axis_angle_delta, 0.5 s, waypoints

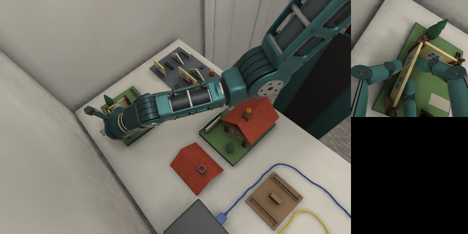R 545 -299 877, 9 -66 -74, -99 -9 -4, 27, tips 0 -21 153, 19 11 153, -19 11 152. Base. Camera 493 116 1464, -17 -46 -87, -83 55 -13

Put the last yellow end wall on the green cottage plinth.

position: -5.3 -2.5 5.0; gripper: 2.7; thumb: 0.0 -0.1 0.0; index: 0.0 0.0 0.0; middle: 0.0 0.0 -0.1
base: 0.0 0.0 0.0
